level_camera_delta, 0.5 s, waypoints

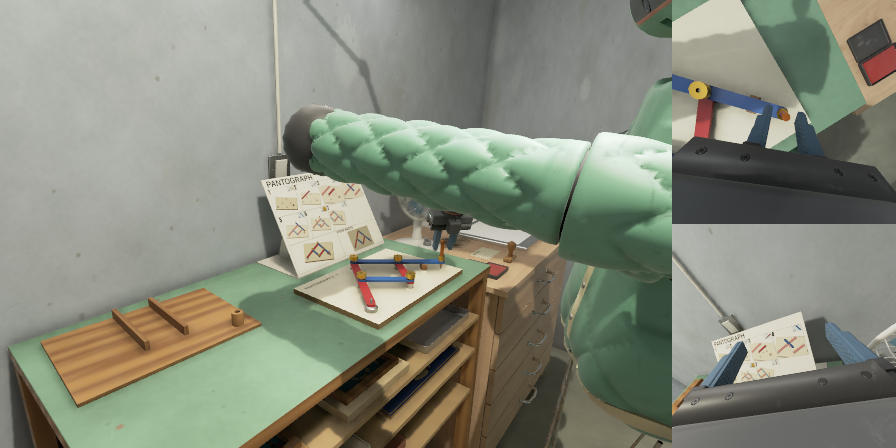R 202 163 1366, -92 7 40, 40 23 89, 110. L 308 376 1097, -4 93 37, 100 0 9, 32. Camera 1345, 0 28 96, 100 0 0

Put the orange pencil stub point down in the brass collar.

R500500500500499500500 L510430450501500500538
